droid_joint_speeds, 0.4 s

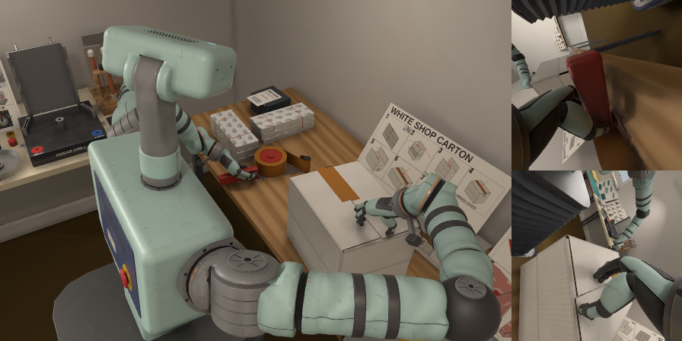R joints 84 60 -78 99 -71 63 83, 465 -94 226, 22 14 -97, -46 89 3, 51, tips 11 8 104, 17 70 105, 3 72 105. L joints 40 83 -91 84 23 51 -53, 428 421 30, 84 -9 -53, 11 99 0, 17, tips 12 -24 104, 18 -54 105, 5 -54 105. Torso joints 277. Base. Camera -132 -599 997, 38 67 -64, 87 -49 0

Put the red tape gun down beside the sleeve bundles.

[0.00, 0.00, 0.00, 0.00, 0.00, 0.00, 0.00, 0.36, 0.000, 0.000, 0.000, 0.000, 0.000, 0.000, 0.000, 0.000, 0.000, 0.00, 0.00, 0.00, 0.00, 0.00, 0.00, 0.00, 0.70, 0.000, 0.038, 0.006, 0.001, -0.027, 0.003, 0.000, -0.024, 0.003, 0.000, 0.000, 0.000, 0.000]
